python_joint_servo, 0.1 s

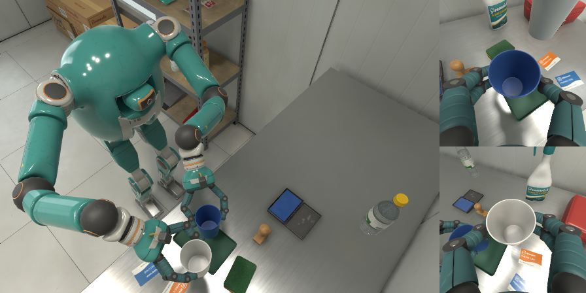R joints 83 60 -29 73 79 -67 85, 722 -262 216, 68 40 -62, 50 -86 -1, 64, tips 0 -44 145, 12 38 147, -12 37 146. L joints 89 11 -37 76 28 -76 124, 653 -147 129, 69 -37 -62, -49 -87 -1, 64, tips 0 43 145, 12 -39 146, -12 -37 146. Torso joints 446. Camera 889 -351 930, -39 41 -82, 72 69 0
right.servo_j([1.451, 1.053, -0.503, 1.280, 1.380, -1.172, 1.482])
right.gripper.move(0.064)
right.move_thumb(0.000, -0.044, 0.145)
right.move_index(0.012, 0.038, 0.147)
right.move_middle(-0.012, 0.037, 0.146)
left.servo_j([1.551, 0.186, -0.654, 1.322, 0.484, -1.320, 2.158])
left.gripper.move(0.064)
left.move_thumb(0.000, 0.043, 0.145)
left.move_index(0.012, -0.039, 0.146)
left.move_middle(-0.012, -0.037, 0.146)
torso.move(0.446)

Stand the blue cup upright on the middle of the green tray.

right.servo_j([1.436, 1.071, -0.484, 1.232, 1.396, -1.166, 1.419])
right.gripper.move(0.050)
right.move_thumb(0.000, -0.035, 0.145)
right.move_index(0.012, 0.031, 0.146)
right.move_middle(-0.012, 0.030, 0.146)
left.servo_j([1.539, 0.133, -0.677, 1.239, 0.449, -1.239, 2.151])
left.gripper.move(0.049)
left.move_thumb(0.000, 0.033, 0.144)
left.move_index(0.012, -0.031, 0.146)
left.move_middle(-0.012, -0.030, 0.146)
